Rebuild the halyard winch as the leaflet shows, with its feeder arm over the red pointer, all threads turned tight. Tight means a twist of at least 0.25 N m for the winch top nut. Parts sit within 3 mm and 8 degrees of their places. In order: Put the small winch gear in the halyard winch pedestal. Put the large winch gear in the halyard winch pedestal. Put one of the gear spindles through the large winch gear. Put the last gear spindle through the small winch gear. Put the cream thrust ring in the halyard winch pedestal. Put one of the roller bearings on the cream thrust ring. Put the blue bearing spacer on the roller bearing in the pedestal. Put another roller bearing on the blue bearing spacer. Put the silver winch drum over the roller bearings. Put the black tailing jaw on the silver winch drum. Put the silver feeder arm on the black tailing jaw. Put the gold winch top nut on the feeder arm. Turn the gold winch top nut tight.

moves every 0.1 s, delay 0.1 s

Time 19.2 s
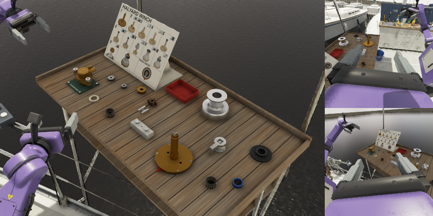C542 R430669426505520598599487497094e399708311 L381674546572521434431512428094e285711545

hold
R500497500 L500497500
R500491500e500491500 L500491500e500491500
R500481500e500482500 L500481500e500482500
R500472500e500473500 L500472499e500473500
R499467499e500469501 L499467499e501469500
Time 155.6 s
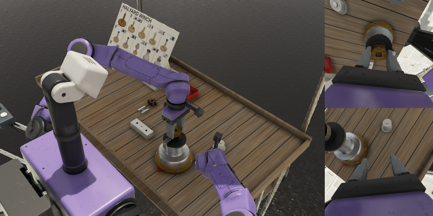C542 R543745450506577563600500491063e543668338 L514731474500600500414500449043e435665501

L500500501500570500500
L500500501500570500500
L500500501500571500500e501502502
L500500501500571500500
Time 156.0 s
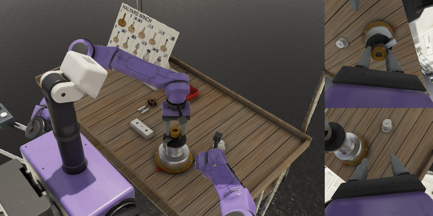C542 R543745450506577563600500491063e543668339 L514731474500600500404500528043e435667502

L500500501500571500500
L501500501500566500500
L501500501500547500500
L501499501500526500500
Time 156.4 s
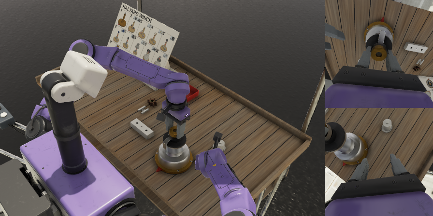C542 R543745450506577563600500491063e543668339 L514731474500600500444500583043e436668503

hold
hold
hold
hold
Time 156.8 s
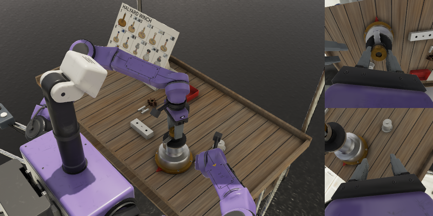C542 R543745450506578563600500491063e543668339 L514731474500600500457500590043e436668503

L501500501500499500512
hold
hold
hold
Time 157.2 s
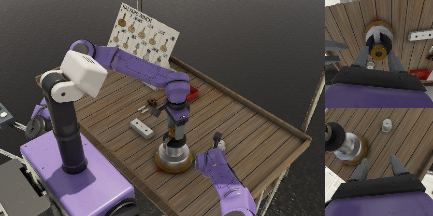C542 R543745450506578563600500491063e543668339 L514731474500600500457500590055e436668503

L499500499500488500500
L500500500500467500500
L500500500500446500500
L500499500500435500500
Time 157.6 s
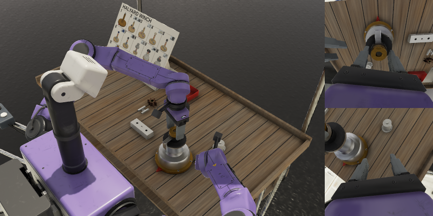C542 R543745450506578563600500491063e543668339 L514731474500600500439500579055e436668503

L500499500500432500500e499494495
L500500500500431500500
L500500500500431500500
L500500500500431500500
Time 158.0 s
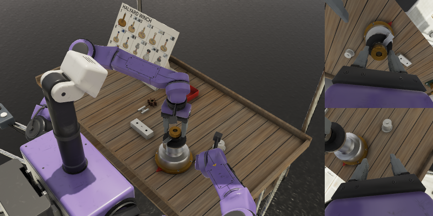C542 R543745450506578563600500491063e543668339 L514731474500600500400500502055e435666501

L499500500500431500500
L499500500500431500500
L500500500500431500500
L500500500500431500500e499493493
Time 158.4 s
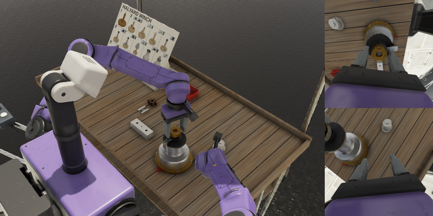C542 R543745450506578563600500491063e543668339 L514731474500600500422500437055e435665500

L500500500500431500500
L500499500500431500500
L500499500500431500500
L500499500500430500500
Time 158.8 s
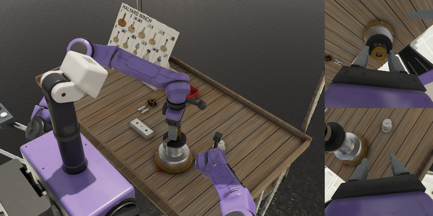C542 R543745450506578563600500491063e543668338 L514731474500600500501500400055e435662498

L500500500500430500500
L500500500500431500500e500491492
L500500500500431500500
L499500500500431500500
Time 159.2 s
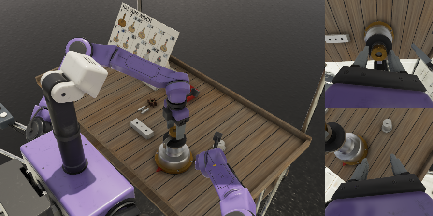C542 R543745450506578563600500491063e543668339 L514731474500600500566500425055e435660496

L499500500500431500500
L500500500500431500500
L500500500500431500500e500491487
L500500500500431500500
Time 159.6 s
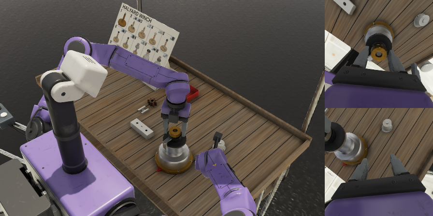C542 R543745450506578563600500491063e543668339 L514731474500600500600500506055e434657493

L500500500500431500500
L500500500500431500500
L500500500500443500500
L500499500500464500500
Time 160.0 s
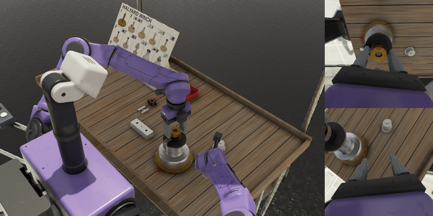C542 R543745450506578563600500491063e543668339 L514731474500600500567500575055e434654488

hold
hold
L500500500500500500460
L500500500500500500460
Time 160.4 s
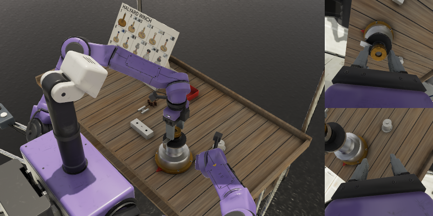C542 R543745450506578563600500491063e543668339 L514731474500600500556500583047e434654488

L500500500500500500460
L500500501500500500490
L500500501500512500490
L500500501500534500490
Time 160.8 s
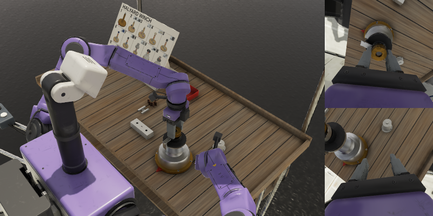C542 R543745450506577563600500491063e543668339 L514731474500600500558500582042e434654488

L500500501500554500500e500506510
L500500501500566500500
L500500500500569500500
L500500500500570500490
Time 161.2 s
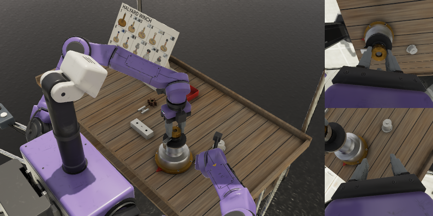C542 R543745450506577563600500491063e543668339 L514731474500600500596500527040e434656492

L500500500500570500490
L500500500500570500490
L500500500500570500500
L500500500500570500500e501506507
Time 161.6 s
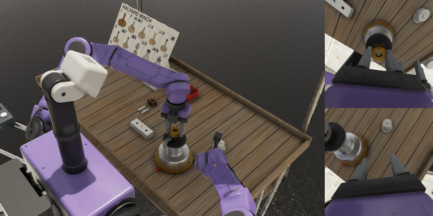C542 R543745450506578563600500491063e543668339 L514731474500600500580500440040e435660496

L500500500500570500500
L500500500500570500500
L500500500500570500500
L500499500500570500500
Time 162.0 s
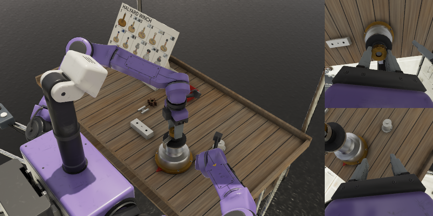C542 R543745450506578563600500491063e543668339 L514731474500600500522500402040e435662498

L500499501500570500500
L500499501500570500500
L500499501500570500500
L500499501500570500500e501503502
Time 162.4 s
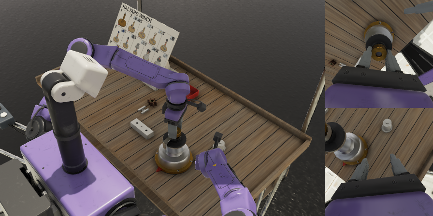C542 R543745450506578563600500491063e543668339 L514731474500600500436500424040e435664500

L500499501500570500500
L500499501500570500500
L500499501500570500500
L500499501500570500500
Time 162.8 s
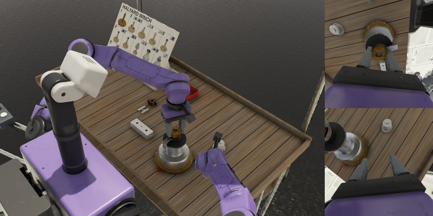C542 R543745450506578563600500491063e543668339 L514732474500600500400500495040e435666501

L500499501500570500500
L500499501500570500500
L500499501500570500500
L500499501500570500500
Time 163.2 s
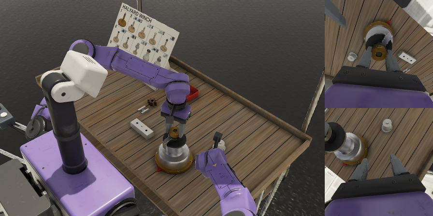C542 R543745450506577563600500491063e543668339 L514732474500600500421500561040e436667503

L500499501500558500500
L500499501500536500500
hold
hold
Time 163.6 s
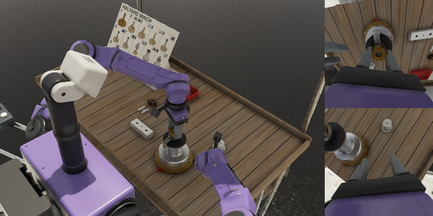C542 R543745450506577563600500491063e543668339 L514732474500600500461500592040e436668503

hold
L500498501500500500500
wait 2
L500499501500500500515
L500500501500496500500
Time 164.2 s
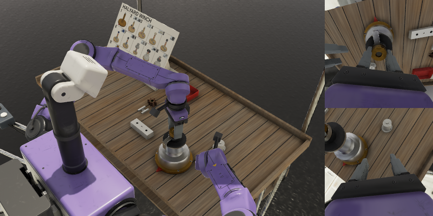C542 R543745450506578563600500491063e543668339 L514732474500600500462500593046e436668503

L500501500500478500500e500496497
L500501499500457500500
L500500499500441500500
L500500499500435500500
